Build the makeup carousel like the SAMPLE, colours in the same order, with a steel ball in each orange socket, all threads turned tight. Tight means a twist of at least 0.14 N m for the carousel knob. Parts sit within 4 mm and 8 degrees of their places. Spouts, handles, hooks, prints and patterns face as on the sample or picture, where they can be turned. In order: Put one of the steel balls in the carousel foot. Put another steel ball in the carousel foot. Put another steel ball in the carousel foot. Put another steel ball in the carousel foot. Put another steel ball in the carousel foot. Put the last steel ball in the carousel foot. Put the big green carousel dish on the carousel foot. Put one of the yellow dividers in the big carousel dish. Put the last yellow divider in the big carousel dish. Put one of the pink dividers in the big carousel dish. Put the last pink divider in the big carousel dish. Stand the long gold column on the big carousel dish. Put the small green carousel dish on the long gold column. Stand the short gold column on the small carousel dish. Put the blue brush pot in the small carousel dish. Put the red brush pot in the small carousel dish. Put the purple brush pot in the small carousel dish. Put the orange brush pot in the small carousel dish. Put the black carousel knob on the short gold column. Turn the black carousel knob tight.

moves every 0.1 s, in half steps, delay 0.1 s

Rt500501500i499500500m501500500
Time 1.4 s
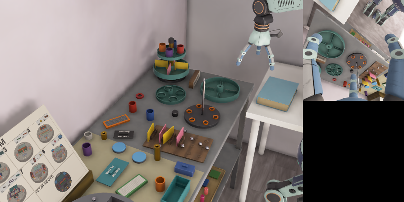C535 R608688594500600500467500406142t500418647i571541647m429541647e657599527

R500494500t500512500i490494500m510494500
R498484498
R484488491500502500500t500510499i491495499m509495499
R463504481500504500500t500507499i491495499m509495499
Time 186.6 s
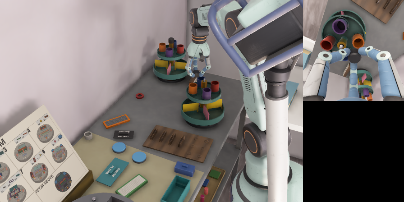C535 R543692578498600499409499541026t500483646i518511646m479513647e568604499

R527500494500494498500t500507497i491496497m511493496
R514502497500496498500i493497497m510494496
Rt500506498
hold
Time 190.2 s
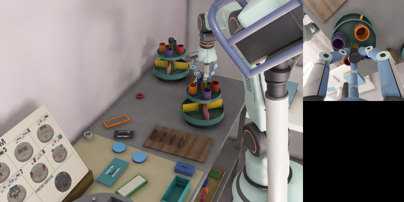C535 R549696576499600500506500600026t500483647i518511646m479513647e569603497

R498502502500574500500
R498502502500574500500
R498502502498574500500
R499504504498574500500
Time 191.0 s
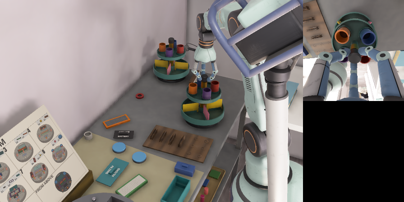C535 R548696577499600500593501538026t500483647i518511646m479513647e569603498

R500502502500554500500
R500502502500524500500
hold
Ri489498496
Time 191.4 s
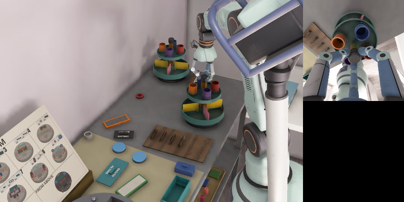C535 R548696578499600500600501500026t500483647i518511646m479513647e569604499

Rm511492495
Rt500504499i495499498m506496498
R500500500502500498500t500499500i500499500m500501500
R502500500t500497500i502501500m498501500
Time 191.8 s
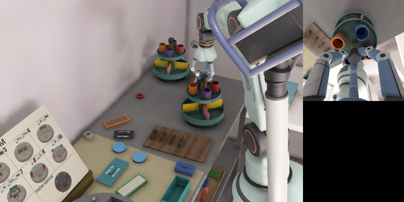C535 R548696578499600500600501500026t500483647i518511646m479513647e568604499

R506500499500500498500t500496500i504502500m497502500
R506500499500496500500t500489500i507504500m494503500
R502500500500488500500t500489499i505503500m496502500
R500500498500462500500t500493499i502501500m500499500
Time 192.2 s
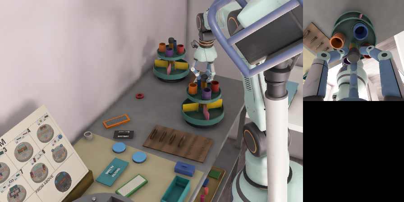C535 R549696578500600500600500500035t500477647i522513646m475515647e569603498

R500500498500428500500t500499500
R500500500500406500500
R500500500500402500500
R500500500500400500500t500501500
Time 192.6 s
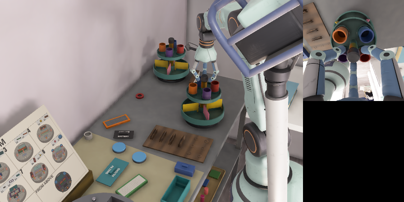C535 R549696577500600500589500546041t500471647i524514646m475515647e569603498

R500500500500400500500m501500500
R500500500500400500500
R500500500500400500500
R502500500500398500500
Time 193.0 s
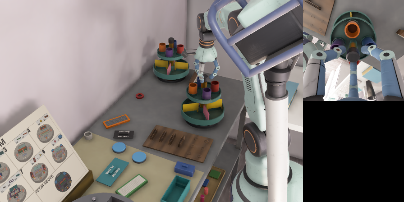C535 R549696577500600501533500594040t500472647i524514646m476514647e569603498

R502500500500400500500
R500500500500400500500
R500500500500400500500
R500500500500400498500
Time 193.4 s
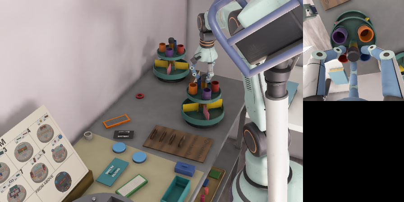C535 R549696577499600500458499591040t500472647i524514646m476514647e569603498

R500500500500398498500
R500500500500400500500
R500500500500400500500
R500500500500400500500
